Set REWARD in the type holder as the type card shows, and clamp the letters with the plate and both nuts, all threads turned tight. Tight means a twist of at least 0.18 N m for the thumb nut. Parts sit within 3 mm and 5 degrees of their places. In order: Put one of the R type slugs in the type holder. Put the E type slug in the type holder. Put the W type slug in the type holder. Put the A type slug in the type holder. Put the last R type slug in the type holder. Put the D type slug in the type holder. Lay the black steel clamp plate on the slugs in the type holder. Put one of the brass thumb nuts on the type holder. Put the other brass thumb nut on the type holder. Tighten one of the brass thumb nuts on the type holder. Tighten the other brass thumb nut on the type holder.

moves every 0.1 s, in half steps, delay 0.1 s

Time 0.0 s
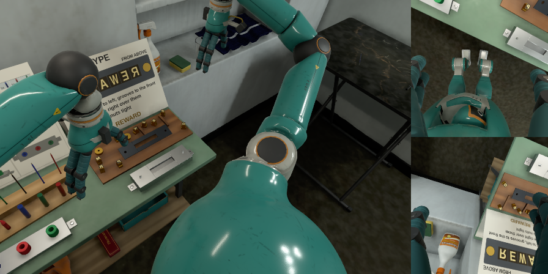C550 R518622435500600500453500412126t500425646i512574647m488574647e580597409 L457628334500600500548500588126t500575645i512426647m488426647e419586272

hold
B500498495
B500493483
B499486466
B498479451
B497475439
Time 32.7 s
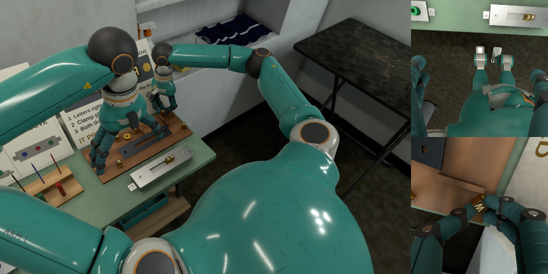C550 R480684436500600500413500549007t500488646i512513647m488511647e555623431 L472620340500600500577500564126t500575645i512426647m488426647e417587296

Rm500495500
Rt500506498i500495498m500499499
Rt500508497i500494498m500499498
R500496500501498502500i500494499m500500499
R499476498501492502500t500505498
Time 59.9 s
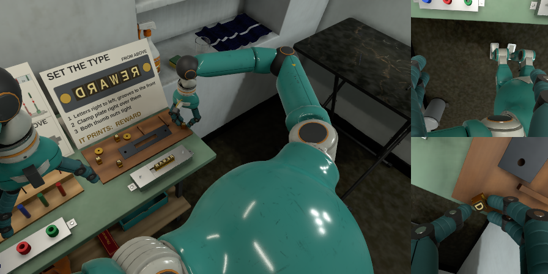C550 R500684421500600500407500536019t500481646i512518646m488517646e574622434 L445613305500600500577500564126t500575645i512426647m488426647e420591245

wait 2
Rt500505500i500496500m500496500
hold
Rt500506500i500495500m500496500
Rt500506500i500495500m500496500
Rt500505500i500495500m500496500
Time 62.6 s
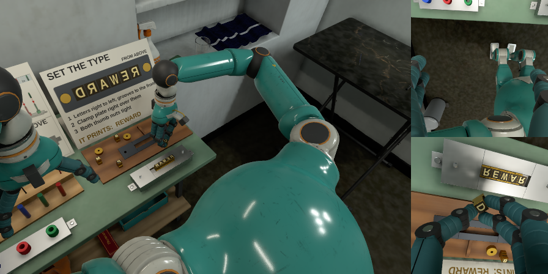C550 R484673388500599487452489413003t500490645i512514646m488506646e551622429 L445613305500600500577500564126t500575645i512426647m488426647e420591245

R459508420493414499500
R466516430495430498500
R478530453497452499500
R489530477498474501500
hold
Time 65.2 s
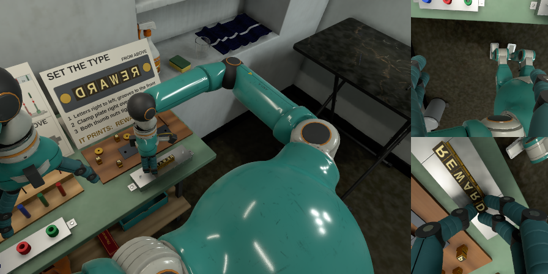C550 R477681370504600495516494402002t500490645i512513646m488505646e532627420 L445613305500600500577500564126t500575645i512426647m488426647e420591245

R502504499500500500500
R500502500
hold
hold
R500502500t500502500i500496499
Rt500501500i500499500
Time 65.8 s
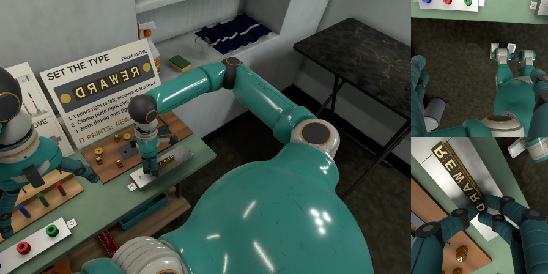C550 R477682370504600496516495401002t500490645i512513646m488505646e532627420 L445613305500600500577500564126t500575645i512426647m488426647e420591245

Rt500499500i500501500m500501500
Rt500497500i500502500m500503500
Rt500496500i500503499m500504500
Rt500493500i500505499m500508500
Rt500489501i500507500m500511501
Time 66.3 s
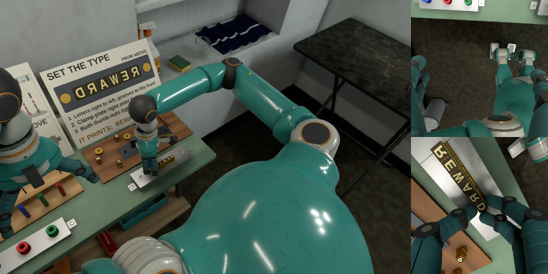C550 R477682370504600495517495402006t500488645i512516647m488507645e532627420 L445613305500600500577500564126t500575645i512426647m488426647e420591245

Rt500489501i500504500m500510501
Rt500490501i500500501m500507501
Rt500492501i500498500
R500498500m500502500
R500486500t500495501
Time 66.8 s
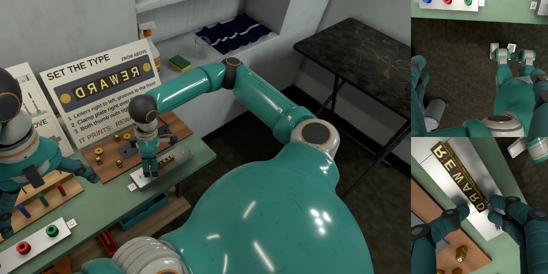C550 R477682370504600495517495402024t500478645i512520647m488518647e532627420 L445613305500600500577500564126t500575645i512426647m488426647e420591245

R500474500
R500466500t500503500
R500470500t500505500
hold
Rt500503500
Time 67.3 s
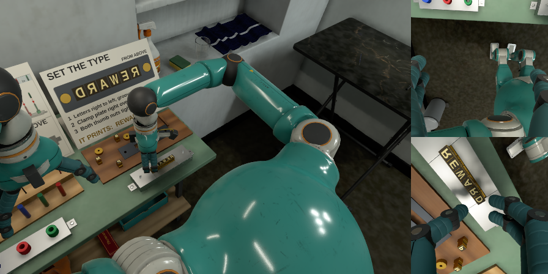C550 R477675370504600495516495401024t500478646i512519647m488519646e532624420 L445613305500600500577500564126t500575645i512426647m488426647e420591245

R500500500
hold
R499498507503498501500t500494500i500506500m500506500
R494496525505490502500t500493500i500507500m500507500
R491494546511476504500i500506500
R486496569520460508500
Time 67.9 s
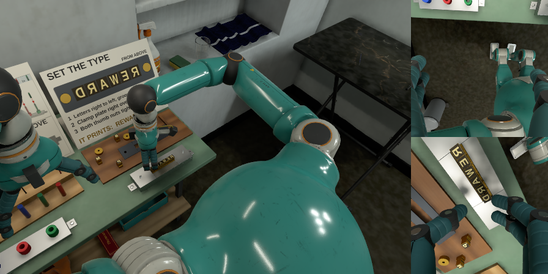C550 R476674374503600498522498402032t500475646i512524647m488524646e532623420 L445613305500600500577500564126t500575645i512426647m488426647e420591245

R481500582527450514500
R480502589527446516500
R484508583525450515500e539490521
R489518561517464512500
R494524534508480507500
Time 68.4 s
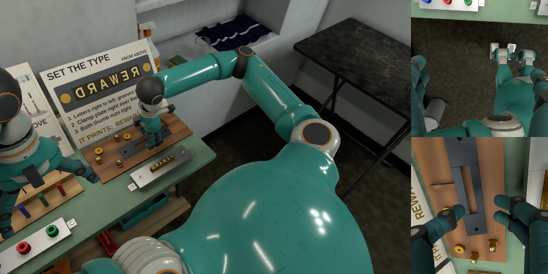C550 R471675396488598518560522423036t500473646i512526647m488526646e540620425 L445613305500600500577500564126t500575645i512426647m488426647e420591245

R498516514504492503500
hold
hold
R499508503501502502500
R497518504
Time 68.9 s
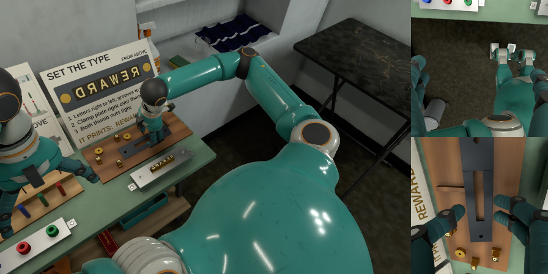C550 R470678398484597520564525427036t500473646i512526647m488526646e543621426 L445613305500600500577500564126t500575645i512426647m488426647e420591245

R497524504501502502500
R497524504
R497520504
R497516504
R496510502
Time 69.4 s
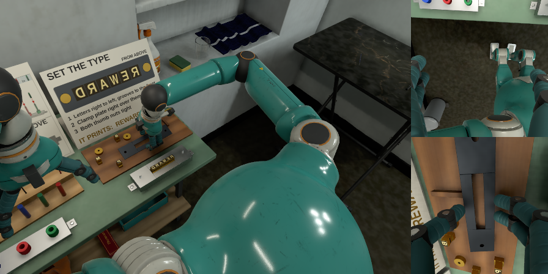C550 R470684400483596521563526427036t500473646i512526647m488526646e543624426 L445613305500600500577500564126t500575645i512426647m488426647e420591245

R498506501
R500504500
hold
R500502500
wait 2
Rt500505500i500495500m500496500
hold
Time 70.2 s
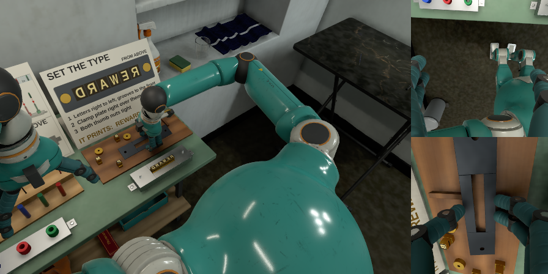C550 R469685400483596520563526427036t500473646i512526646m488526646e543625426 L445613305500600500577500564126t500575645i512426647m488426647e420591245

Rt500505500m500496500
Rt500505500i500495500m500495500
Rt500505500i500495500
Rt500505500i500499500m500501500
Rt500501500m500499500
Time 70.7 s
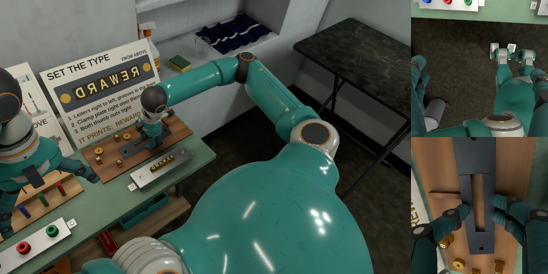C550 R469685400483596520563526427026t500480646i512522647m488522647e543625426 L445613305500600500577500564126t500575645i512426647m488426647e420591245

Rt500508497i500493498m500493498
Rt500516493i500486495m500487496
Rt500522490i500481494m500482494
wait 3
R498500501
R498496501
R500490500
R500474500
R503462496499500498500
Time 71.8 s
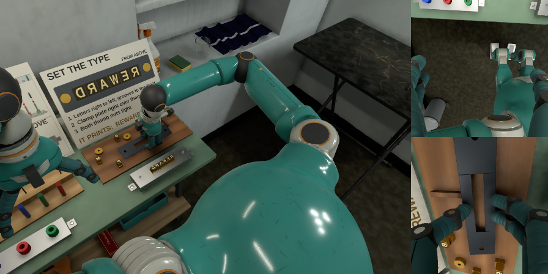C550 R469684400484597520563526427025t500480646i512522647m488522647e543625426 L445613305500600500577500564126t500575645i512426647m488426647e420591245

R514458478491500491500
R528462456482500484500
R536474441472500478500
R540488435467500473500e491502495
R540496435467500473500e488508494
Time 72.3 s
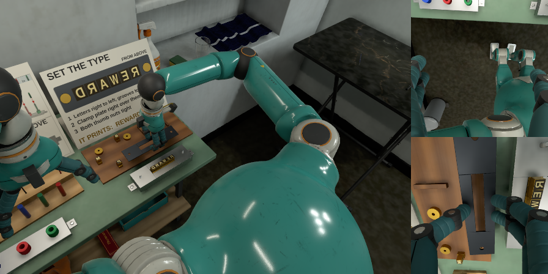C550 R476675389496600505565506424025t500480646i512522647m488522647e542621426 L445613305500600500577500564126t500575645i512426647m488426647e420591245

R538498440471500476500e491512495
R529506455479500484500
R518510469489500490500
R510508484
R502502495497500499500
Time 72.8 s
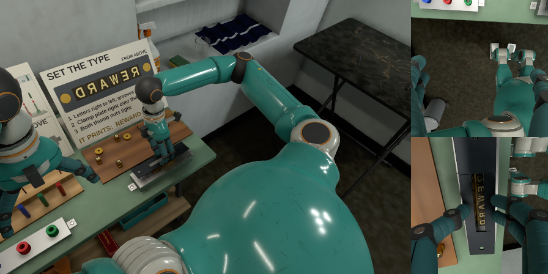C550 R484676376512598486564482425025t500480646i512522647m488522647e540624425 L445613305500600500577500564126t500575645i512426647m488426647e420591245

hold
hold
hold
R501502502501500497500
R500504500502500495500
R500504500
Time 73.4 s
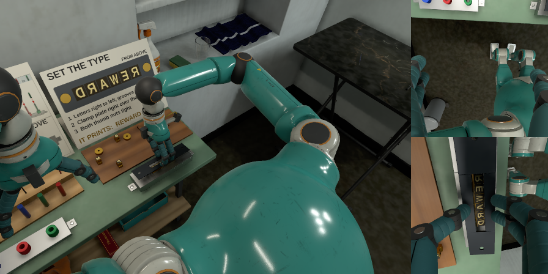C550 R484676376513598486564481425025t500480646i512522647m488522647e540625425 L445613305500600500577500564126t500575645i512426647m488426647e420591245

R500504500
R502504499
hold
R501502497503500501500
R501500497504500503500
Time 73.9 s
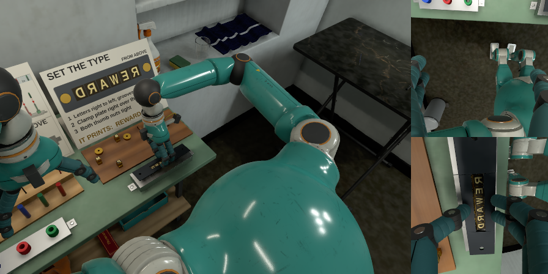C550 R484678376514598486563480425025t500480646i512522647m488522647e539625424 L445613305500600500577500564126t500575645i512426647m488426647e420591245

R503498496507500505500
R503498496509500509500
R503500496511500510500
R503500496512502512500
R503500496511500510500
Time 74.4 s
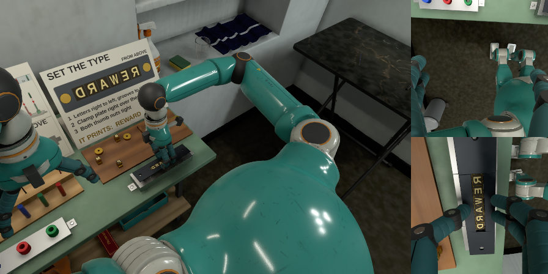C550 R485678376508599493564489424025t500480646i512522647m488522647e539624424 L445613305500600500577500564126t500575645i512426647m488426647e420591245

R502502499511500508500
R502504499507500505500
R500506500
R500508500
R500508500
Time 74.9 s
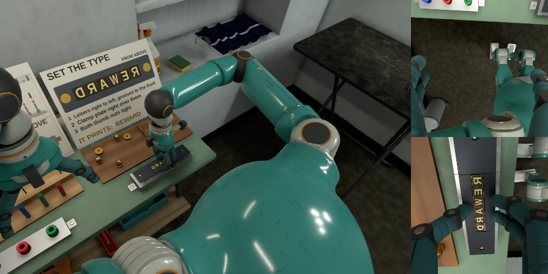C550 R485679375502600501564499424025t500480646i512522647m488522647e540624425 L445613305500600500577500564126t500575645i512426647m488426647e420591245

R500508500
R500508500
hold
hold
hold
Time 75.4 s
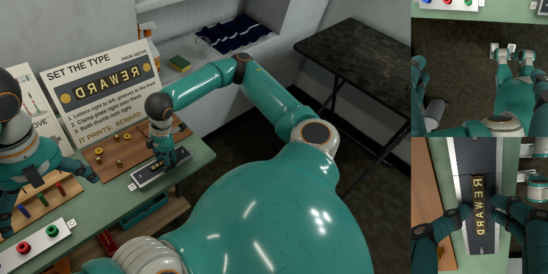C550 R485681375502600501565499424025t500480646i512522647m488522647e540625425 L445613305500600500577500564126t500575645i512426647m488426647e420591245

R500500500t500519492i500484494m500484495
Rt500509496i500491497m500492497
Rt500497499i500501499m500500499
Rt500493500i500504500m500504500
Rt500492500i500505499
Rt500494500i500504500
Rt500498500
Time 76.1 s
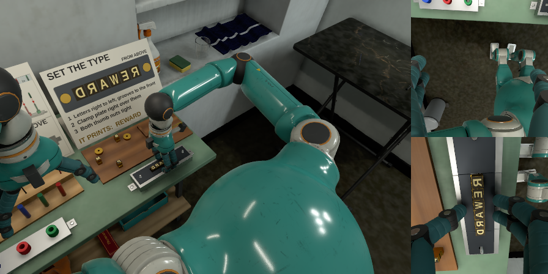C550 R485681375502600501565499424035t500473645i512525647m488525647e540625425 L445613305500600500577500564126t500575645i512426647m488426647e420591245

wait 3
R500494500
R500482500
R500472500
R500470500
R500478500
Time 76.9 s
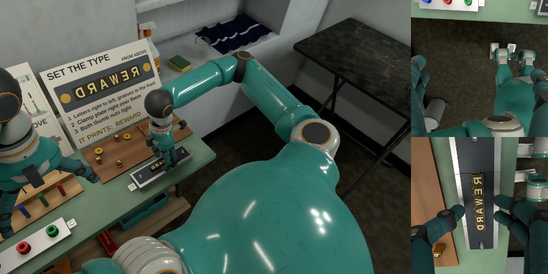C550 R485678375502600501564499424036t500473645i512526647m488526647e540623425 L445613305500600500577500564126t500575645i512426647m488426647e420591245

R500490500
hold
hold
R520496508e517488507 L497512521500486500500t500492500i500509500m500509500
R541492520 L493526545500470500500t500488500i500512500m500512500e490496529
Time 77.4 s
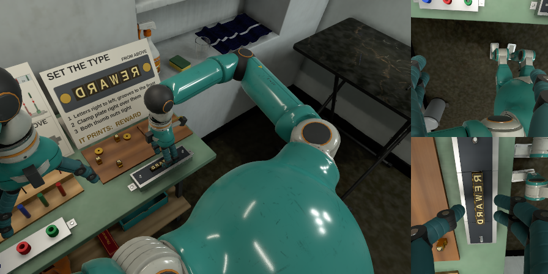C550 R485675375502600501564499424036t500473645i512526647m488526647e540622425 L445613305500600500577500564126t500575645i512426647m488426647e420591245

R563488534 L489538570500450500500t500489500i500511500m500511500e481496549
R580484542 L486548587500434500500t500491499i500511499m500511499e478496561
R590482546 L486552591502422499500t500493500i500511500m500511500e482494564
R593484546 L486552591502416499500t500494500i500511500m500511500e486492564
R591482547 L485550589501412502500t500494500i500512500m500512500e492486566
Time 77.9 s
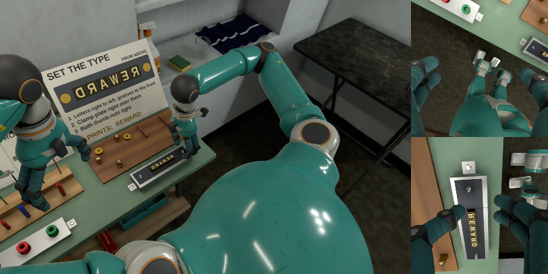C550 R503671384501600501564499424036t500473645i512526647m488526647e559618432 L442624324501600499537500593100t500560646i512443647m488443647e416589258

R585482544 L486548587501408502500t500493500i500512500m500512500
R570486535 L486546587503406501500t500493500i500512500m500512500
R552490526 L485548585502406499500t500492500i500512500m500512500
R527496514 L484548583502406499500t500491500i500512500m500512500
R509500505 L486548582501404502500t500491500i500512500m500512500e506492568
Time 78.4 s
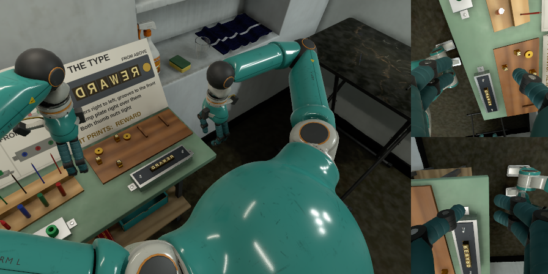C550 R523667394501600500564499424036t500473645i512526647m488526647e586614433 L439637347501600500455501589073t500551646i512460647m488460647e414587277

R500500500502500499500 L486546582501404502500t500491500i500512500m500512500
L487546584503406501500t500491500i500506500m500506500
L485548585502408499500t500488500i500505500m500505500
L485550585500408500500t500488500i500504500m500504500
L486558582501410502500t500488500e521512576
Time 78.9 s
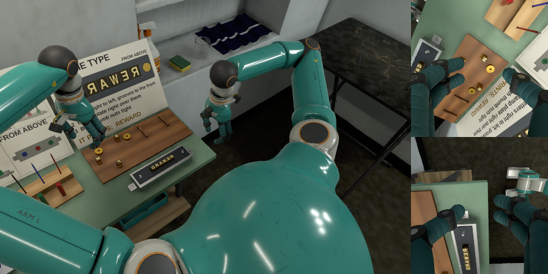C550 R524667395502600501564500424036t500473645i512526647m488526647e587613432 L435650370501600500403501523046t500537646i512473647m488473647e417588297

L489568574503414501500t500497499i500504499m500504499e520518570
L491582555503420501500t500491497i500509498m500509498e513526556
L493594537502428499500t500497500i500501500m500501500e508532545
L496586520502448499500t500492498i500504499m500504499e507524532
L499564507501468502500t500500501i500496501m500496501e501520517
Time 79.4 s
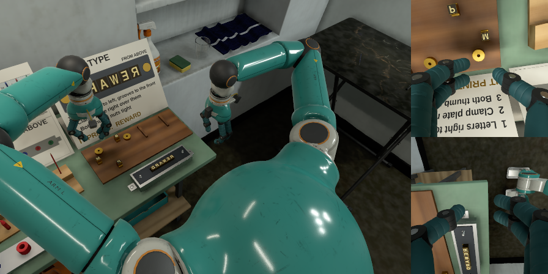C550 R524667395502600501564500424036t500473645i512526647m488526647e587613433 L432670387500600500414500448026t500524644i512481646m488481646e421594315

L501532502501486502500t500501501e501508506
Le498506501
L500500500
hold
L499500498
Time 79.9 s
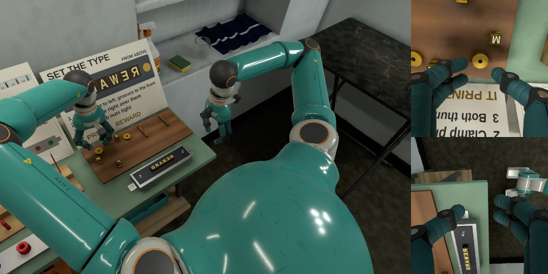C550 R524667395502600501564499424036t500473645i512526647m488526647e587613433 L432679388500600500423500436029t500524646i512478646m488478646e421597318

L500508496
L499518494
L498526496
L499526498
L500522500
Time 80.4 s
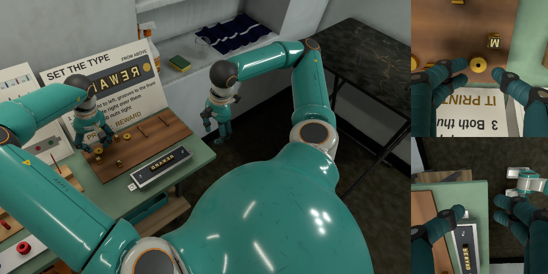C550 R524667395502600501564500424036t500473645i512526647m488526647e587613433 L432682387500600500423500437030t500524646i512477646m488477646e421598317

L500518500
L500512500
L500508500
hold
L500502500
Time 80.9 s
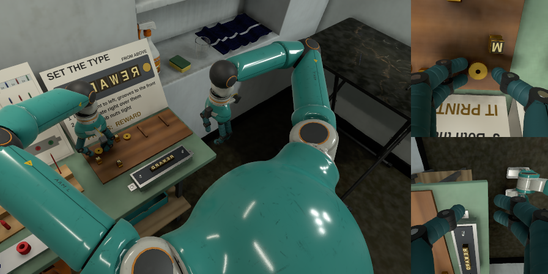C550 R524667395502600501564500424036t500473645i512526647m488526647e587613432 L432686387500600500423500437030t500524646i512477646m488477646e421601318

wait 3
L500502500
hold
L500504500
hold
L500500500
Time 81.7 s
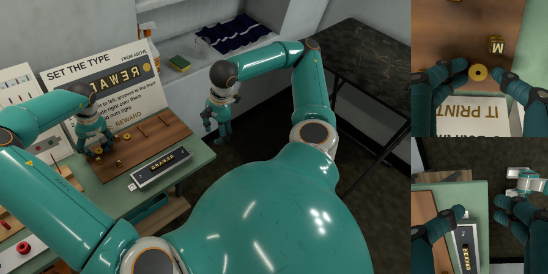C550 R524667395502600501564500424036t500473645i512526647m488526647e587613432 L432687387500600500423500437030t500524646i512477646m488477646e421601318

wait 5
Lt500499500i500501500m500501500
Lt500495500i500505500m500505500
hold
Lt500495500i500505500m500505500
Lt500495500i500505500m500505500
Lt500495500i500505500m500505500
Lt500499500i500502500m500501500
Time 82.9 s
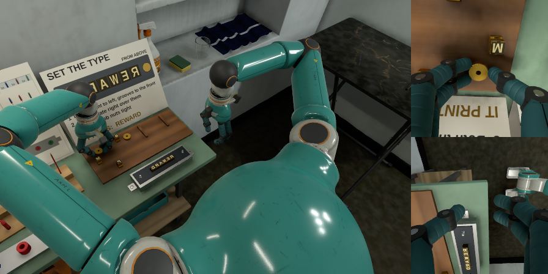C550 R524667395502600501564500424036t500473645i512526647m488526647e587613433 L432687387500600500423500437019t500519646i512483647m488483647e421601318

Lt500496498i500502499m500502499
Lt500493497i500503498m500504498
hold
Lt500493498i500505499m500505499
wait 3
L500498500
L500492500
L502468499
L506446495500502500500
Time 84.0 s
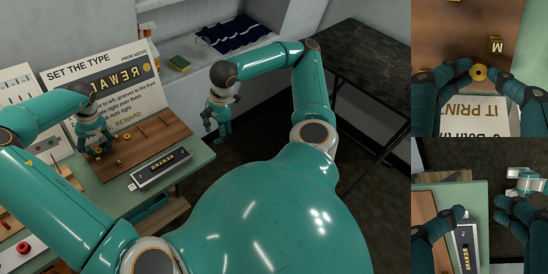C550 R524667395502600501564499424036t500473645i512526647m488526647e587613432 L432686387500600500423500437017t500518646i512484647m488483647e421601318

L537438476502510499500
L571446453500518500500
L594468437500522500500
L604490430500524500500
L605500428499524498500e507474488
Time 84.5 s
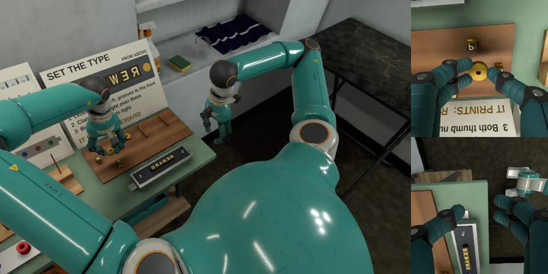C550 R524667395502600501564500424036t500473645i512526647m488526647e587613432 L448674376500600501415500448017t500518646i512484647m488483647e420591311

L601504432499522498500e513476498
L577516448499516498500
L552526464499510498500
L525520483499506498500
hold
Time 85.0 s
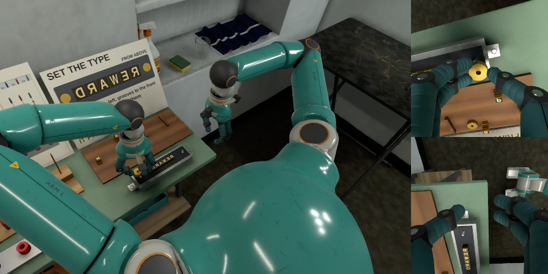C550 R524667395502600501564499424036t500473645i512526647m488526647e587613433 L468677362500600501408500461017t500518646i512484647m488483647e422587311

hold
hold
L500502500
L501508502
L504510503
L501506502
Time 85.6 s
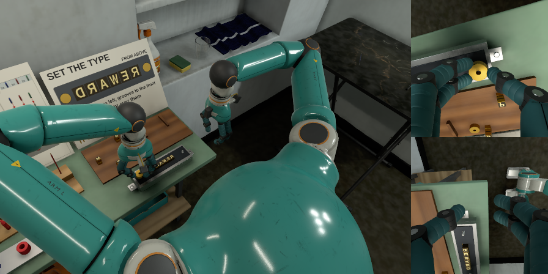C550 R524667395502600501564500424036t500473645i512526647m488526647e587613433 L469679362501600501408501462017t500518646i512484647m488483647e422588312

L500504500
L500504500
L500506500
L500506500
L500506500
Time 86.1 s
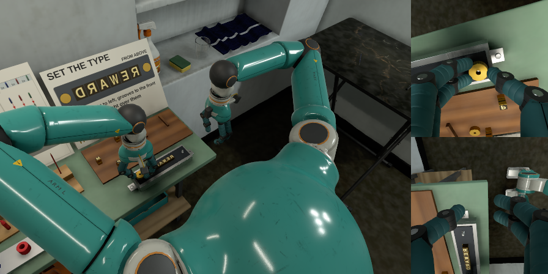C550 R524667395502600501564500424036t500473645i512526647m488526647e587613433 L469680362501600500408501462017t500518646i512484647m488483647e422589313

L500506500
hold
hold
R475502503500502500500t500503500i500497500m500497500
R446506508500506500500t500504499i500497499m500496499
R417510511500510500500t500503500i500497500m500497500
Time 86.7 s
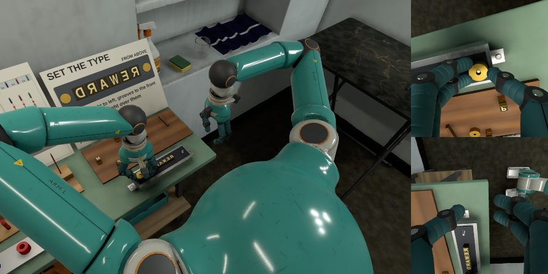C550 R522667395502600501564500423036t500473645i512526647m488526647e585614433 L469681362501600501408501462017t500518646i512484647m488484647e422589313

R398510513500512500500t500504499i500497499m500496499
R387510514501516502500t500500501i500499500m500500501
R383512514499518503500m500501500
R383512516499518503500m500501500e406506479
R383512516501518502500
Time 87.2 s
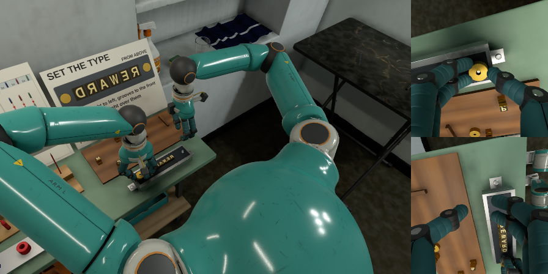C550 R495670398502600500554499416029t500476645i512523646m488523647e560619432 L469681362501600501408501462017t500518646i512484647m488484647e422589313

R383512514502518504500
R383514514502518504500
R383514516502516504500
R391516514501514502500
R421526511501510502500
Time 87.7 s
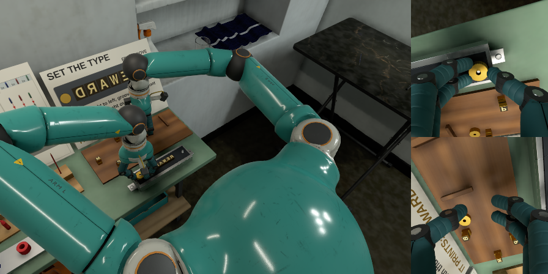C550 R464673403501600500540500408030t500476646i512523646m488523646e535621422 L469681362501600500408501462017t500518646i512484647m488484647e422589313

R452534507502506504500
R480524505
hold
hold
hold
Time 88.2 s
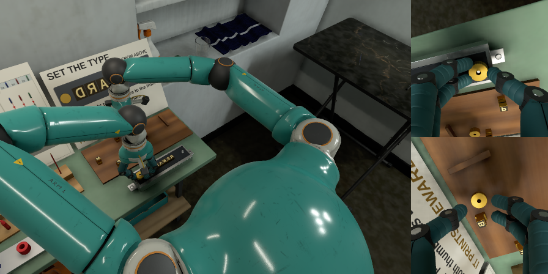C550 R452679404500600501535501406030t500476646i512523646m488523646e526624415 L469681362501600501408501462017t500518646i512484647m488484647e422589313

R496508502
R495518503
R496524502
R498524501
R500522500
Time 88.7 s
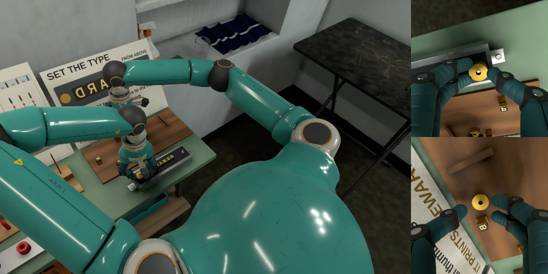C550 R451682405500600501535501406030t500476646i512523646m488523646e525626415 L469681362501600501408501462017t500518646i512484647m488484647e422589313

R500520500
R500514500
R500510500 Lt500495499i500505498m500505498
hold
R500506500
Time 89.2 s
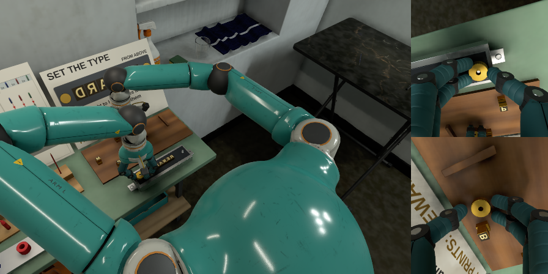C550 R451686405500600501535501406030t500476646i512523646m488523646e525628415 L469681362501600501408501462017t500518646i512484647m488484647e422589313

hold
hold
Rt500505500i500496501m500496500
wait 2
Rt500506500i500494500m500495500
Rt500506500
Rt500506499i500494499m500496500
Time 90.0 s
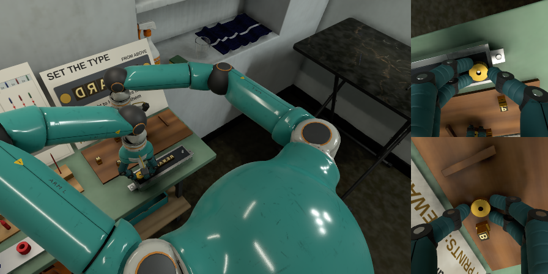C550 R451686405500600501535501406023t500479646i512521647m488519646e525628415 L469681362501600501408501462017t500518646i512484647m488484647e422589313

Rt500502499i500493499m500495500
Rt500503499i500498499m500499500
Rt500506498i500496499m500498499
Rt500509497i500495498m500497498
hold
Rt500507498
hold
